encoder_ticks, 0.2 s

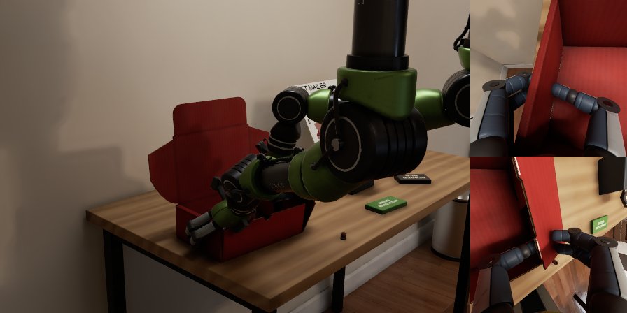R joints -27 -2 93 0 -77 122, 441 -117 86, 11 -55 -83, -19 -83 53, 12, tips 0 -15 130, 12 12 130, -12 16 130. L joints -17 -9 81 26 -33 70, 511 122 22, 68 25 -69, 3 -95 -31, 3, tips 0 11 124, 12 -10 130, -12 -7 131. Torso joints 777. Base. Camera -264 811 501, 67 -69 -27, -72 -70 1
1735,2022,3104,2051,1168,3441,12,0,-15,130,12,12,130,-12,16,130,1850,1944,2966,2349,1672,2842,3,0,11,124,12,-10,130,-12,-7,131,777,0,0,2048

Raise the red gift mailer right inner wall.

1750,2012,3115,2067,1175,3427,44,0,-31,130,12,31,130,-12,36,132,1843,1944,2953,2336,1697,2849,0,0,-3,115,12,7,119,-12,5,123,777,0,0,2048
